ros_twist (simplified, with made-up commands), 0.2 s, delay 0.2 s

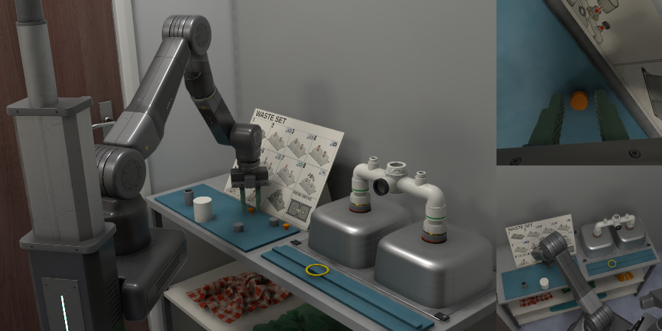R 547 -198 30, 0 0 -100, 29 -96 0, 31. Base. Camera -1185 -648 781, 91 24 -33, 24 -97 -5

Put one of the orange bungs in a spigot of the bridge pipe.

twist: {linear: {x: 0.000, y: 0.000, z: 0.000}, angular: {x: 0.00, y: 0.00, z: 0.00}}
gripper: {position: 0.007}
cmd_vel: {linear: {x: 0.000, y: 0.000}, angular: {z: 0.00}}
